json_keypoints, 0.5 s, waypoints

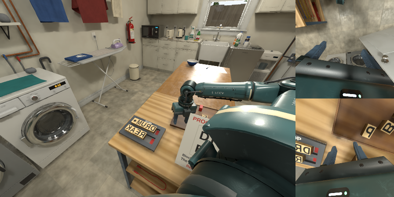R 302 -463 71, 0 0 -100, -54 -84 0, 52. L 430 263 388, 0 0 -100, 0 100 0, 110. Base. Head -40 36. Camera 96 -56 530, 62 -52 -59, -64 -77 0
{"right": {"points": [302.0, -463.1, 191.5, 321.2, -432.6, 71.5, 282.7, -493.2, 71.4]}, "left": {"points": [429.8, 263.1, 507.7, 429.7, 328.0, 387.6, 429.8, 198.0, 387.8]}, "base": [0.0, 0.0, 0.000], "head": [-0.696, 0.628]}

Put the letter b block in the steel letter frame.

{"right": {"points": [240.8, -592.6, 184.9, 273.4, -579.1, 64.7, 207.0, -606.1, 65.0]}, "left": {"points": [429.8, 262.9, 508.0, 429.9, 327.8, 388.0, 429.9, 197.8, 388.1]}, "base": [0.0, 0.2, 0.000]}
